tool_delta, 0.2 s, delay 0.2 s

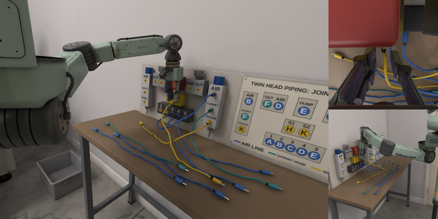R 57 167 750, 12 98 14, 77 0 -64, 24. Base. Camera 353, 2 29 96, 100 -8 0

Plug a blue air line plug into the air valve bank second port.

R429483479504500481500 B500500500
